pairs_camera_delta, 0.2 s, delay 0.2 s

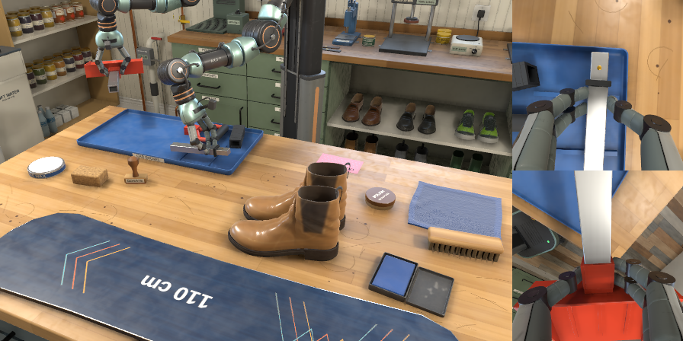R -502 -354 1549, -4 82 57, -97 12 -23, 31, tips 0 -24 144, 12 24 146, -12 24 146. L -140 -69 1276, 37 86 35, -35 48 -80, 19, tips 0 18 144, 12 -18 146, -12 -18 146. Base. Camera 1550, 0 -86 -51

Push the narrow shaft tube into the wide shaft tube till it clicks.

R: position x=+0 y=-1 z=+0 rotation rx=+0.3 ry=-0.1 rz=+0.1 grip=-15 thumb thumb_x=+0 thumb_y=+35 thumb_z=-18 index index_x=+0 index_y=-29 index_z=-11 middle middle_x=+0 middle_y=-28 middle_z=-12 | L: position x=+0 y=-25 z=-15 rotation rx=+0.0 ry=+0.0 rz=-0.1 grip=-15 thumb thumb_x=+0 thumb_y=-33 thumb_z=-19 index index_x=+0 index_y=+28 index_z=-13 middle middle_x=+0 middle_y=+27 middle_z=-13 | base forward=+0 left=+0 turn_left=+0.0
